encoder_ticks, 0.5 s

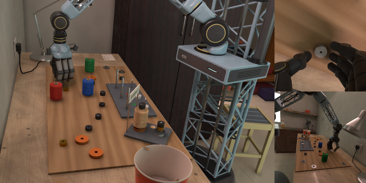R joints 38 51 19 88 -20 44 -111, 737 -323 52, 0 1 -100, -17 99 1, 43, tips 0 -34 176, 30 32 178, 0 32 178, -30 32 178. Torso joints 527. Camera 1171 1010 623, -52 -75 -41, -85 52 11
2480,2627,2259,3050,1821,2554,783,43,0,-34,176,30,32,178,0,32,178,-30,32,178,527

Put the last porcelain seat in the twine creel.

2478,2642,2254,3052,1817,2537,786,42,0,-34,175,30,32,178,0,32,178,-30,32,178,527
